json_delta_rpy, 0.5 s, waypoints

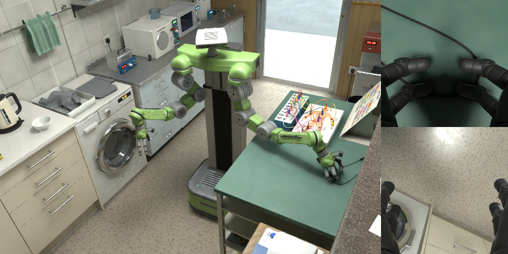R 396 -342 751, -2 3 -100, 87 48 0, 126, tips 18 -74 147, 18 74 147, -18 74 147, -18 -74 147. L 248 816 812, -1 59 -81, 100 2 0, 32, tips 18 24 131, 18 -24 130, -18 -24 130, -18 24 130. Base. Camera 1706 896 2111, -68 -45 -57, -49 86 -9

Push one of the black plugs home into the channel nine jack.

{"right": {"position": {"x": 0.1, "y": 0.0, "z": -0.1}, "thumb": {"thumb_x": 0.0, "thumb_y": 0.1, "thumb_z": 0.0}, "index": {"index_x": 0.0, "index_y": -0.1, "index_z": 0.0}, "middle": {"middle_x": 0.0, "middle_y": -0.1, "middle_z": 0.0}, "ring": {"ring_x": 0.0, "ring_y": 0.1, "ring_z": 0.0}}, "left": {"position": {"x": 35.7, "y": -92.8, "z": -5.0}, "rotation": {"roll": -8.1, "pitch": -0.3, "yaw": -2.7}, "thumb": {"thumb_x": 0.0, "thumb_y": -0.3, "thumb_z": -0.1}, "index": {"index_x": 0.0, "index_y": -0.1, "index_z": -0.1}, "middle": {"middle_x": 0.0, "middle_y": 0.5, "middle_z": 0.1}, "ring": {"ring_x": 0.0, "ring_y": 0.3, "ring_z": 0.3}}, "base": {"forward": -0.1, "left": -0.2, "turn_left": 0.0}}
